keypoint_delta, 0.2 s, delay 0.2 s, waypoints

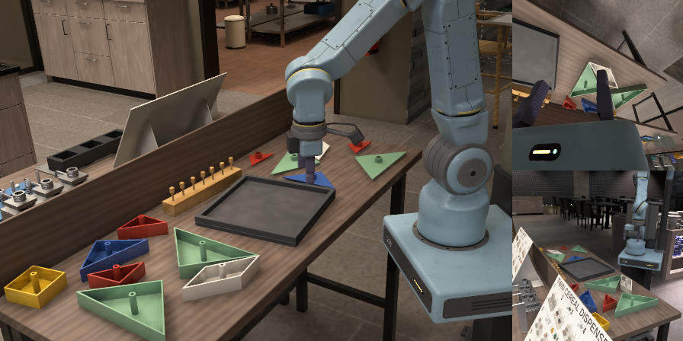R 85 488 1046, 0 100 0, 13 0 -99, 72. Base. Camera 1530, -2 41 91, 100 4 0

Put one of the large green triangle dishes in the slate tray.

R490500495503500478497500522
